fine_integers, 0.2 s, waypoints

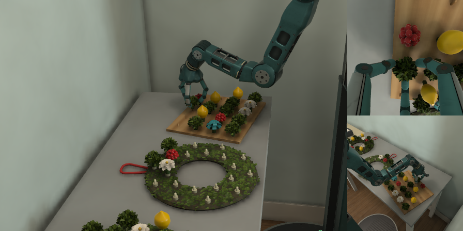R 481 -220 910, 0 0 -100, -74 67 0, 50, tips 0 -32 152, 29 17 152, -29 17 152. Base. Camera 331 1445 1695, 12 -88 -45, -99 -10 -7
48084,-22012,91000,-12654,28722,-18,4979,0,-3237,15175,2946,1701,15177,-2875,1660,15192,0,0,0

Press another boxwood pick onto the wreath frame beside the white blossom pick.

47770,-19029,96000,-12505,28829,74,3549,0,-755,14065,-174,-153,13445,262,-203,13443,-12,0,0
